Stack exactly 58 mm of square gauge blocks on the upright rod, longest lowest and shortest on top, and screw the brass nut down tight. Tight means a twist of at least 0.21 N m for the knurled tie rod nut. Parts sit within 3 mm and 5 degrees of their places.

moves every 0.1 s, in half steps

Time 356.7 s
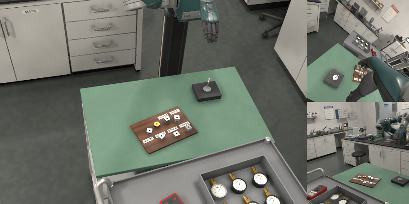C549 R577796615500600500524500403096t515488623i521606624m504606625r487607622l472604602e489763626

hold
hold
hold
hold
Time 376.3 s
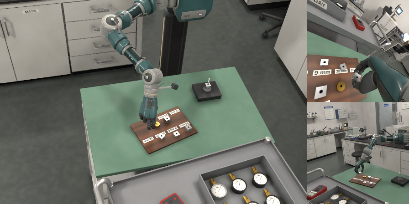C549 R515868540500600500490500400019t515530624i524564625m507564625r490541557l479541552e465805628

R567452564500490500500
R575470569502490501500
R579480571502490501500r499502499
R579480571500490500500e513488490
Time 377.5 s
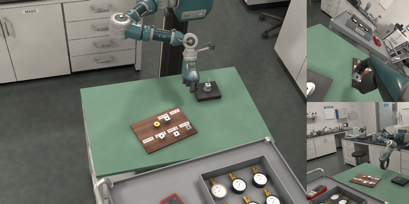C549 R563852583500600500512500401019t515530624i524564625m507564625r490543556l478542551e478797619

R578490573500490500500e560488470
R577496572501490498500e563492472
R567502564500490500500e562496475
R556508553502490501500e551502480
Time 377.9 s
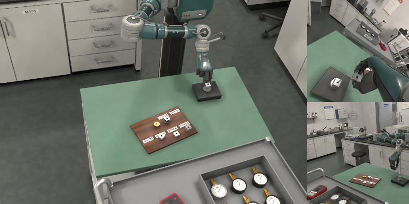C549 R578851597500600499520499402019t515530624i524564625m507564625r490543556l478542551e492795613

R541510538502492501500e540504486
R525510523500494500500e523504492
R512508513
R506504507501498498500
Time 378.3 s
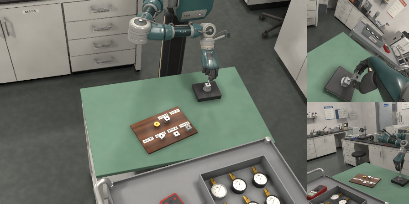C549 R584854603500600500524500403019t515530624i524564625m507564625r490543556l478542551e498795611

hold
hold
hold
R501502503
R501506503499500502500
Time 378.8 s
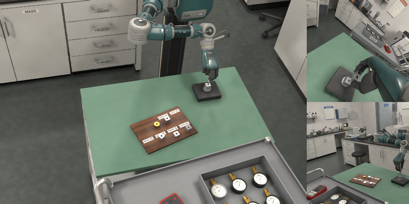C549 R585854603500600500524500403019t515530624i524564625m507564625r490543556l478542551e498796611

R501510503
R501512503
R501512503
R501510503
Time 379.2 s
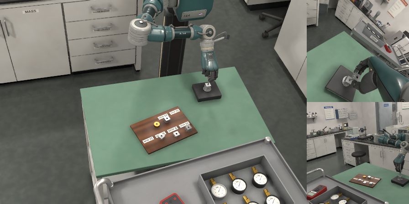C549 R585856603500600500524500403019t515530624i524564625m507564625r490543556l478542551e498797611

R501506503
hold
hold
hold
R501514503
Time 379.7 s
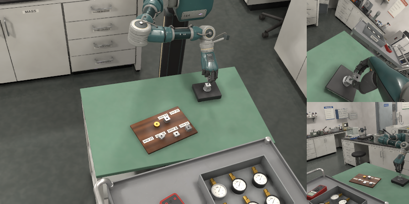C549 R585857603500600500524500403019t515530624i524564625m507564625r490543556l478542551e498798611

R501530503
R501540503
R501536503
R501526503
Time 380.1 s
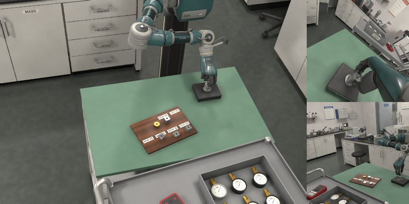C549 R584865603500600500524500403019t515530624i524564625m507564625r490543556l478542551e499802610

R501516503
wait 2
Rt501515495i499492498m500493498
Rt500505499i499497500m500498500
Rt500499500i500501500m500501500
R501498503t500499500i500501500
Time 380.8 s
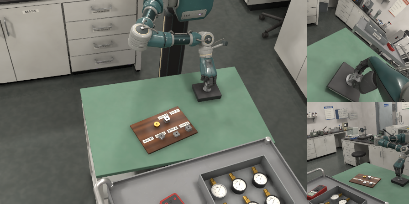C549 R584867603500600500524500403021t515529624i524565626m507565625r490543556l478542551e499804610

R501488503t500498500i500502500m500502500e497486501
R501472503500502500500t500498500i500502500m500502500
R500450500500508500500t500494500i500506500m500506500r500499501l500499501
R493434491500516500500t500491500i500508500m500508500r500499502
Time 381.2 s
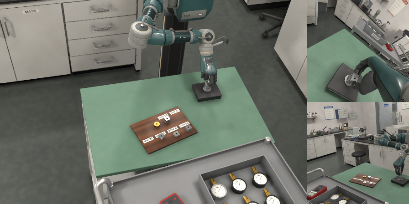C549 R584861603500600500522500402027t515526624i524568625m507568625r490543556l478542551e499800611

R473436465500522500500i500507500r500498506l501498505
R451450439500528500500m500504500r500499504l501499504e461472517
R436474422500530500500i500502500r500498507l501499506
R432496417499530502500r500499505
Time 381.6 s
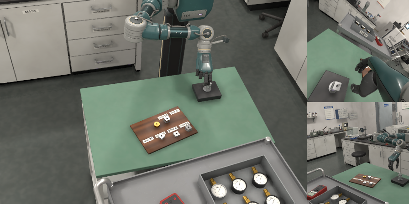C549 R575851591500600500503500400041t515519624i524575625m507575625r490541561l478540556e492795613

R431512416499530502500l500499504
R430518416499532502500r500500502l500500502
R432522417498532499500e477512510
R434526417498530499500
